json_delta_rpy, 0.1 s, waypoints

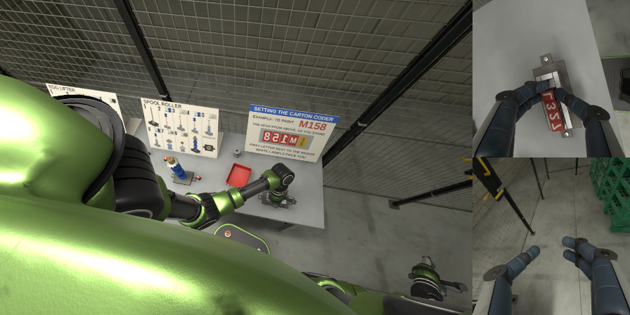R 337 -685 153, 40 -71 -58, -90 -42 -11, 35, tips 0 -26 146, 12 25 147, -12 26 147. L 386 -79 54, 21 -28 -94, -96 10 -24, 12, tips 0 14 145, 12 -11 145, -12 -20 147. Base. Head 26 63. Camera 89 25 952, 41 20 -89, 44 -90 0

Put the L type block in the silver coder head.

{"right": {"position": {"x": -0.2, "y": 0.1, "z": 0.3}, "rotation": {"roll": -0.3, "pitch": -0.1, "yaw": 0.0}, "index": {"index_x": 0.0, "index_y": 0.2, "index_z": 0.1}, "middle": {"middle_x": 0.0, "middle_y": 0.0, "middle_z": 0.2}}, "left": {"position": {"x": 0.2, "y": 0.9, "z": 11.3}, "rotation": {"roll": 0.0, "pitch": -0.5, "yaw": -0.7}, "grip": 0.17, "thumb": {"thumb_x": 0.0, "thumb_y": 6.0, "thumb_z": 0.0}, "index": {"index_x": 0.0, "index_y": -5.0, "index_z": 0.0}, "middle": {"middle_x": 0.0, "middle_y": -2.2, "middle_z": -0.1}}, "base": {"forward": 0.0, "left": 0.2, "turn_left": 0.0}, "head": {"pan": -1.0, "tilt": -0.1}}
